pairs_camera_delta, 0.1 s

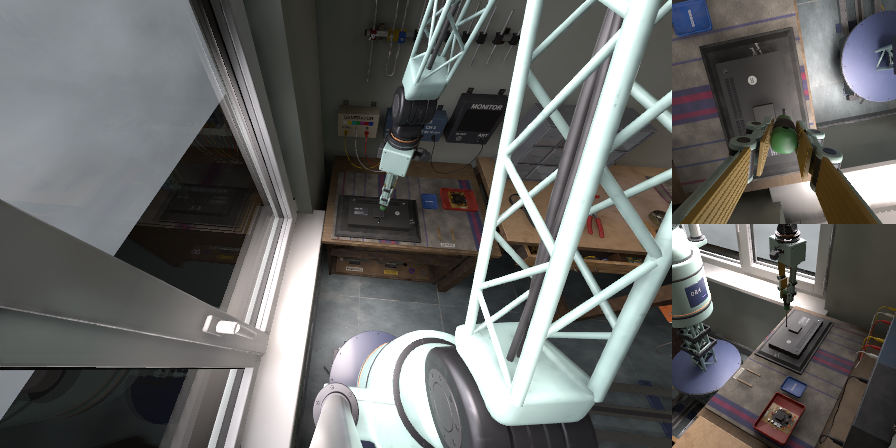R 188 -104 829, 0 54 84, -41 76 -50, 31. Camera 882, 0 -54 -84

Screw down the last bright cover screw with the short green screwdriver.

position x=+0 y=+2 z=+2 rotation rx=+0.0 ry=+0.1 rz=+0.2 grip=-31
